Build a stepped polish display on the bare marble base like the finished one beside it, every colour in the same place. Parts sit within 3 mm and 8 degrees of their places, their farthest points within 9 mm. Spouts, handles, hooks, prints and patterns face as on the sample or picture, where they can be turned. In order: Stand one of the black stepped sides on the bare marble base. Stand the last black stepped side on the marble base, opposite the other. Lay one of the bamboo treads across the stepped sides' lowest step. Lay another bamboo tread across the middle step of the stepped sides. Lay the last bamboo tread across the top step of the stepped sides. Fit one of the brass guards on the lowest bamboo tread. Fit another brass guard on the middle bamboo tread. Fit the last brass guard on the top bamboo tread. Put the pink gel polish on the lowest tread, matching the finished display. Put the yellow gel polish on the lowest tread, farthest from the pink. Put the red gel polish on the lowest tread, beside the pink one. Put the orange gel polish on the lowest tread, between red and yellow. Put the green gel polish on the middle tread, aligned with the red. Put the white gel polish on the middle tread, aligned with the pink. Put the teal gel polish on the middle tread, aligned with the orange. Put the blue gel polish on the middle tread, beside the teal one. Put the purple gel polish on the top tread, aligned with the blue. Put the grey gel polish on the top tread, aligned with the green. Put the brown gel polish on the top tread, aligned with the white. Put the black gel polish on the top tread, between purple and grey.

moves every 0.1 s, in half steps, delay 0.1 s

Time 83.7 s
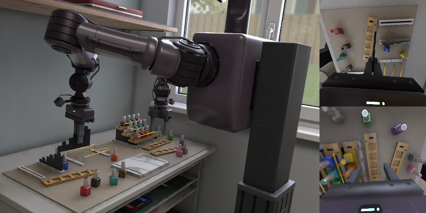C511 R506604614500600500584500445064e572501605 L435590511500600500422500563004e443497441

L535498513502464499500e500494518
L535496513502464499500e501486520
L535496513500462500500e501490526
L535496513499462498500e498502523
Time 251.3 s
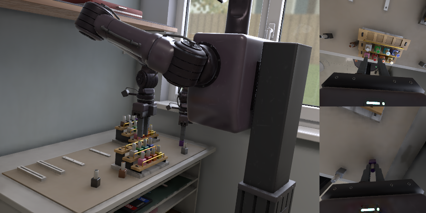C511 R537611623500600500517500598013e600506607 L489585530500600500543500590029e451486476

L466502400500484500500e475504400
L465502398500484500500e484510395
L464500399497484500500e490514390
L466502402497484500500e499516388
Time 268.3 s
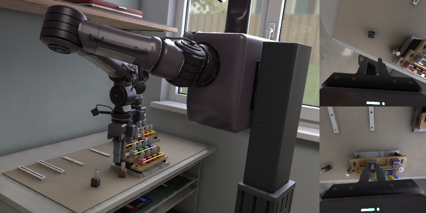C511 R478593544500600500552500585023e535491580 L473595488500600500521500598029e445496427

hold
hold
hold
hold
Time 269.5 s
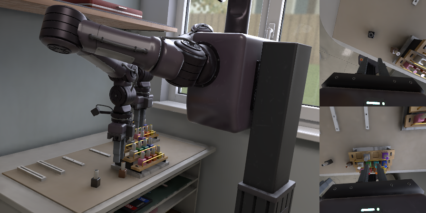C511 R486580548499600500552500585023e543483585 L473594489500600500521500598029e445496428

R596510550500500500540 L506494556
R598510550500500500540e583498547 L509494572e492482583
R600512549499500498540e588500541 L509498574500498500500e495484586
R597512546499500498540e592506537 L508502567
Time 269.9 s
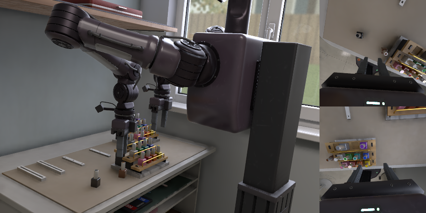C511 R504582558499600500552500585063e561483596 L474594500500600500521500598029e443493441

R594510545500500500540 L506516550
R589512542502500499534 L503528531
R573522532 L503530516
R552530524 L501526504
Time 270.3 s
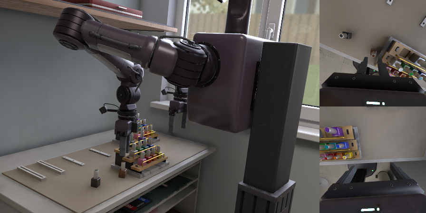C511 R527586569499600500552500585103e583485603 L475598512500600499520500598029e443494455

R529534512 L499516498
R512536505 L499508498
R503526500 L500504497
R502512499
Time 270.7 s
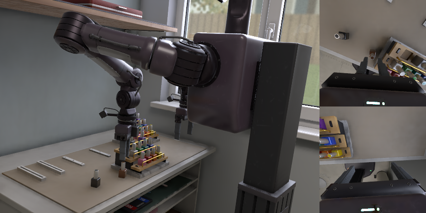C511 R533594572500600500552500585110e589490605 L475602513500600500520500598029e443496457

R502504499
hold
hold
hold
hold
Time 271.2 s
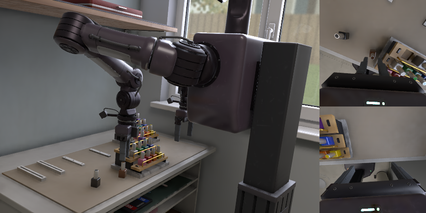C511 R533595572500600500552500585110e589491606 L475602512500600500520500598029e443496457

R500498497
R499498496
hold
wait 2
L500514497
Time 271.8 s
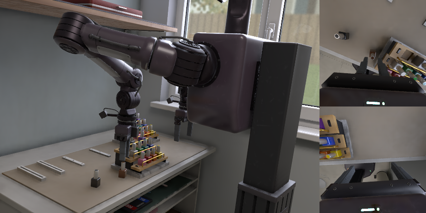C511 R533595571500600500552500585110e588491606 L475602512500600500520500598029e443496457

L500530497
L499536498
L499534498501500502480
L500524497
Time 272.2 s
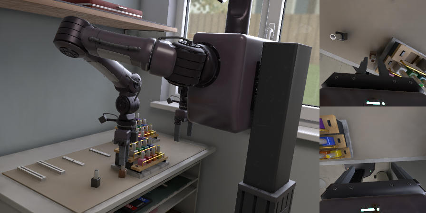C511 R533595571500600500552500585110e588491606 L475607512500600500520500598029e443500458

L502514499
hold
L502500499
hold
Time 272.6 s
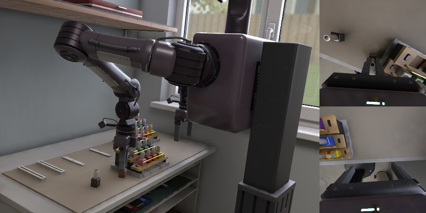C511 R533595571500600500552500585110e588491606 L475611512499600500521500598013e442502459

hold
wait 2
L502482499
L502460499e503472495
L502434499
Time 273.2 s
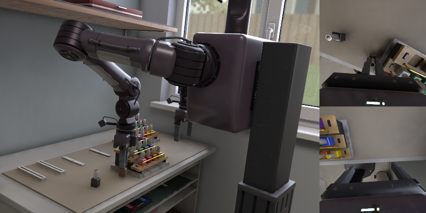C511 R532595571500600500552500585110e588491606 L475608512500600500520500598013e442501459

L501414502500502500500
L500408516499508498500
L499412530499516498500
R500500500 L498418549500522500500e518452527
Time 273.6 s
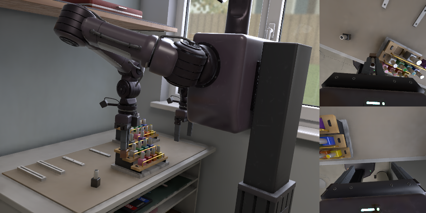C511 R533595571500600500552500585110e588491606 L475590515500600500525500597013e444491455

L497426564500528500500
L498436568500530500500
L498448562500528500500
L496472548501522502500
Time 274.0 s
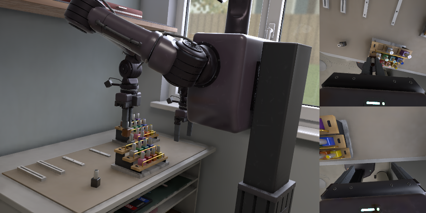C511 R532595572500600500552500585110e588491606 L474575529500600500544500590013e448482462

L497502537501516502500
L498534523500512500500
L499556514500508500500
L500552506
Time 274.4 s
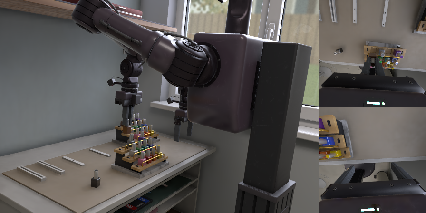C511 R533595571500600500552500585110e588491606 L473578536500600499555501584013e450481470

L500538500
L500524497
L502512496
hold
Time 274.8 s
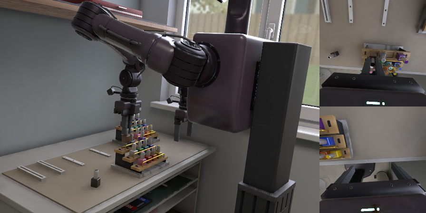C511 R533595571500600500552500585110e588491606 L473586537500600500555501583013e450486473

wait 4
L500498497
hold
hold
L500510497e500502503
L499522496502500499500e500508506
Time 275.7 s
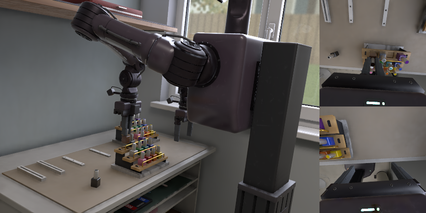C511 R533595571500600500552500585110e588491606 L473586537500600500555500583013e449487473

L499524496
L500522497
L500518497
L502512499
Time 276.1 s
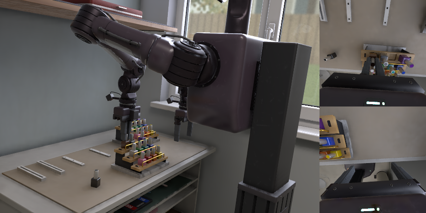C511 R532595571500600500552500585110e588491606 L473592537500600500555500583013e449489474

L502506499
hold
hold
L500500497500502500510
hold
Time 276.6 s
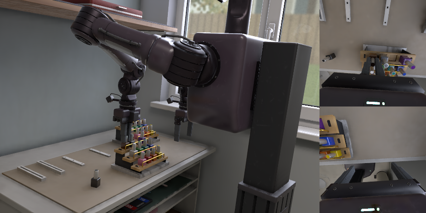C511 R533595571500600500552500585110e588491606 L473593537500600500555500583013e449490475

hold
hold
hold
hold
